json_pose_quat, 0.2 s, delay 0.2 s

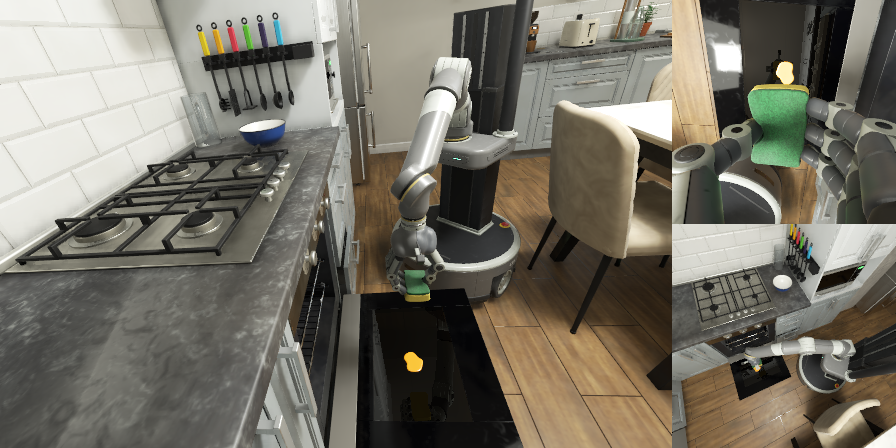R 694 302 566, 0 0 -100, 71 -71 0, 45, tips 0 -36 176, 30 31 178, 0 32 178, -30 31 178. Camera 1226 720 1159, -50 -70 -51, -76 64 -12
{"arm": {"position": [0.694, 0.302, 0.566], "rotation": [0.002, -0.923, -0.384, -0.001], "gripper": 0.045, "thumb": [0.000, -0.036, 0.176], "index": [0.030, 0.031, 0.178], "middle": [0.000, 0.032, 0.178], "ring": [-0.030, 0.031, 0.178]}}

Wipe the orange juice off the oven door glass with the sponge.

{"arm": {"position": [0.694, 0.301, 0.525], "gripper": 0.030, "thumb": [0.000, -0.031, 0.176], "index": [0.030, 0.029, 0.178], "middle": [0.000, 0.029, 0.178], "ring": [-0.030, 0.029, 0.178]}}
